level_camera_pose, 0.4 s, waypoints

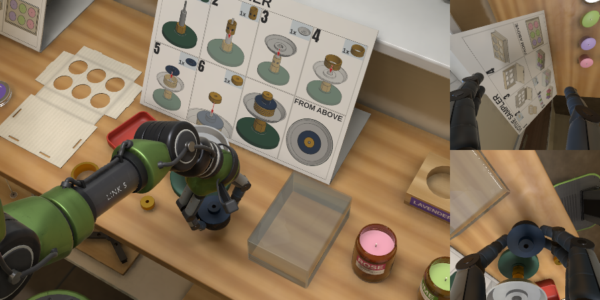R -65 1086 682, -2 100 -2, -88 -3 -47, 47, tips 0 -32 146, 12 32 146, -12 32 147. L -545 873 1200, 8 89 44, -79 33 -51, 126, tips 0 75 145, 12 -74 147, -12 -74 147. Base. Camera 1154, -4 80 60, 100 4 0
R484771421498600498412497453047t500500500i500500500m500500500 L364718550508589544421533449126t500500500i500500500m500500500 B500500500

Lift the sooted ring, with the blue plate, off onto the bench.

R484784420498600499413498451032t500505499i500496500m500497500
